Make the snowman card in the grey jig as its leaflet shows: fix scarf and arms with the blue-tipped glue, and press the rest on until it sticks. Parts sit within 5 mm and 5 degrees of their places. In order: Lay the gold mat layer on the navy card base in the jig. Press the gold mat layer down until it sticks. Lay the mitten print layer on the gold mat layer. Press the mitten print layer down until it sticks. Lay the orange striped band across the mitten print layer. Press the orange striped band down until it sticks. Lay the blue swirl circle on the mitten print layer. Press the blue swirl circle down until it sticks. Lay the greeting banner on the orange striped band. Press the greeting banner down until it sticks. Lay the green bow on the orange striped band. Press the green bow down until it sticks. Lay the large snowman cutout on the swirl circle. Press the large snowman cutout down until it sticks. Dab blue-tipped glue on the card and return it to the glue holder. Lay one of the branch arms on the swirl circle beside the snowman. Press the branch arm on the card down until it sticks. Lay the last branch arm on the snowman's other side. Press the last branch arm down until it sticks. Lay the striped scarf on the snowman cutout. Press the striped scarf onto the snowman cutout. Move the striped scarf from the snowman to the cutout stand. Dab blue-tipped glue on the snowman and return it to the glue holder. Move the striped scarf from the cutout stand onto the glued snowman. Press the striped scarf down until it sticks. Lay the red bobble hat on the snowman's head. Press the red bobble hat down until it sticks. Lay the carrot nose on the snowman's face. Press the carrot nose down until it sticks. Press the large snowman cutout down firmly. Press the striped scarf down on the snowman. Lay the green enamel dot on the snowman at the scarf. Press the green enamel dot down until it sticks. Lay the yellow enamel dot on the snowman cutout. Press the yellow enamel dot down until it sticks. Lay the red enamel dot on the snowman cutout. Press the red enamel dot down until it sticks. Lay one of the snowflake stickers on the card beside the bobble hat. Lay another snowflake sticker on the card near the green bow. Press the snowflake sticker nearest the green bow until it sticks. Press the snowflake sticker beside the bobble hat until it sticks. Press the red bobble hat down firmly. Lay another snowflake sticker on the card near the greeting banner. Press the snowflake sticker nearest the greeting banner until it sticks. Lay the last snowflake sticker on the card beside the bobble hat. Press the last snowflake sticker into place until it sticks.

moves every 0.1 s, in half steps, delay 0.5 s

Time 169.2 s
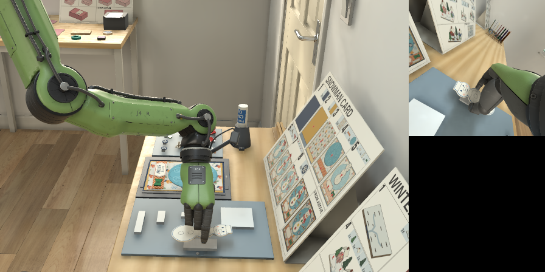C527 R505646441503600496500496400024t515518624i515572625m506544566r490542558e438574443

R470502556502528502500m500501498
R474504546500524502500
R482504531500516502500t500510499i501490498
R491502515500508502500t500509499i501491498
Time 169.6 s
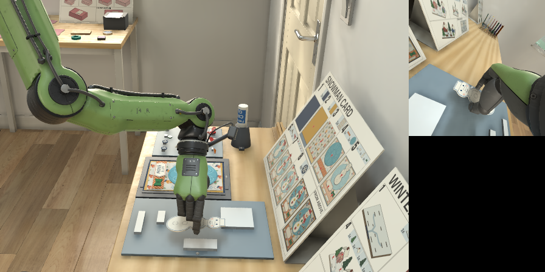C527 R500645448504600497487498401023t515520624i515572625m506544565r490542558e437576447

Rt500508499
Rt500507499i501493499m500500501
Ri501494499r500500501
Rt500507499m500500502 B500500504
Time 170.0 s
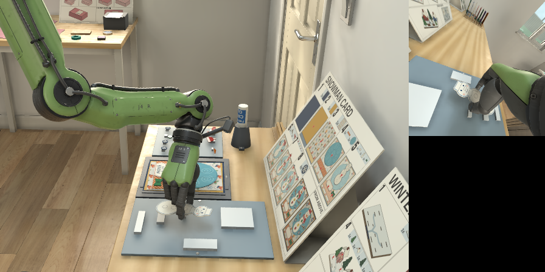C527 R494645459502600497467498406024t515520624i515571625m506545563r490543556e436579455

Rt500506499 B500500516
Rm500499501r500499501 B500500534
Rt501507499i501493499 B500500551
R502500504t501508499i501492499 B500500563
